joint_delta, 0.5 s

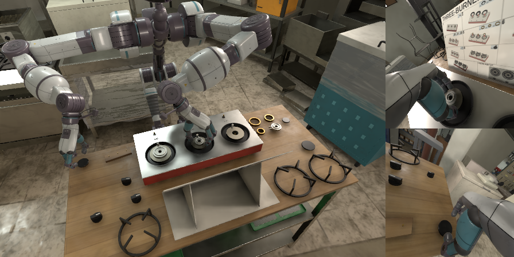R joints 139 93 -121 126 -134 67 -106, 585 -521 36, 1 -1 -100, 86 -50 1, 32, tips 24 22 136, 24 94 137, 8 54 93. L joints 134 17 -109 102 77 -103 141, 716 -6 102, 1 1 -100, -51 -86 -1, 49, tips 21 -23 154, 33 -93 154, 9 -92 154. Torso joints 402. Base. Camera 1336 -237 817, -68 22 -70, 33 94 -2

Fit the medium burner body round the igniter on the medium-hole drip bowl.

R500499500501500502501501t500500500i500500500m500500500 L571545480539529526452514t500506500i500493500m500492500 B500500500
